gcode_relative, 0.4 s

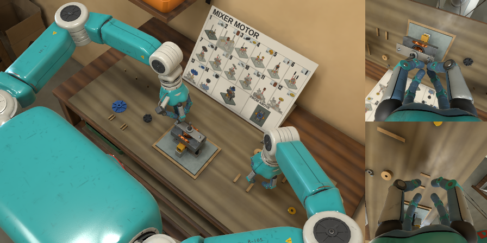R 436 -308 122, 0 0 -100, -92 39 0, 32, tips 0 -22 124, 22 0 123, 0 23 123, -23 0 123. L 414 -9 178, 0 -27 -96, -88 45 -12, 10, tips 0 12 119, 14 0 121, 0 -12 122, -11 0 123. Base. Camera -55 -352 1034, 45 31 -84, 64 -77 6

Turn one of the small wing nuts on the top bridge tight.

T1 G91 G1 X0.0 Y0.0 Z0.0 A0.0 B0.0 C0.0 S32.2
T2 G91 G1 X0.1 Y0.3 Z1.0 A5.0 B11.7 C47.6 S21.7
T2 M100 (thumb) 0.0 5.3 4.4
T2 M100 (index) 1.7 0.0 0.9
T2 M100 (middle) 0.0 -3.8 0.8
T2 M100 (ring) -7.2 0.0 0.3
